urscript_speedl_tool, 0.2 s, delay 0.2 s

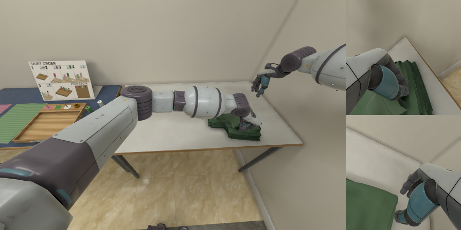R 533 458 591, -3 99 -15, 19 15 97, 46, tips 22 24 153, 30 91 155, 6 91 154. L 427 585 393, 5 99 14, -100 6 -4, 0, tips 21 -48 154, 25 -67 156, 9 -56 79. Base. Camera 661, 0 76 65, 100 0 0

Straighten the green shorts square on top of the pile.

speedl(in_tool([0.000, 0.000, 0.000, 0.00, 0.00, 0.00]), a=5) # right
rq_move(156) # right
set_thumb([0.000, 0.000, 0.000]) # right
set_index([0.000, 0.000, 0.000]) # right
set_middle([0.000, 0.000, 0.000]) # right
speedl(in_tool([-0.005, 0.024, -0.001, -0.03, -0.01, 0.04]), a=5) # left
rq_move(255) # left
set_thumb([0.000, 0.000, 0.000]) # left
set_index([0.000, 0.000, 0.000]) # left
set_middle([0.000, 0.000, 0.000]) # left
set_base([0.000, 0.000, 0.00])
